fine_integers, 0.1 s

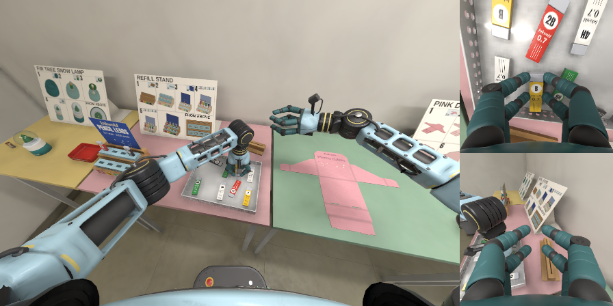R 575 -159 248, 43 86 -26, 90 -43 5, 16, tips 19 -16 131, 19 16 131, -19 16 132, -19 -16 131. L 508 -31 27, 0 0 -100, 3 100 0, 18, tips 19 17 130, 19 -17 131, -19 -18 130, -19 17 131. Base. Head 1 49. Camera 132 -2 584, 65 1 -76, 1 -100 0
57535,-15853,24850,-17550,-11481,-13905,1592,1870,-1623,13111,1857,1589,13096,-1857,1644,13160,-1857,-1624,13080,50765,-3139,2700,434,31394,65,1788,1851,1749,13043,1857,-1659,13065,-1857,-1756,13040,-1857,1656,13073,0,0,0,94,8606

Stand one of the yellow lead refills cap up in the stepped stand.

57533,-15847,24851,-17555,-11492,-13908,1611,1871,-1688,13108,1857,1666,13097,-1857,1650,13156,-1857,-1630,13075,50942,-1228,4434,-1083,31612,-1167,291,1851,1362,12919,1857,-982,12844,-1857,-1065,12809,-1857,936,12837,-7,2,-1,96,8606
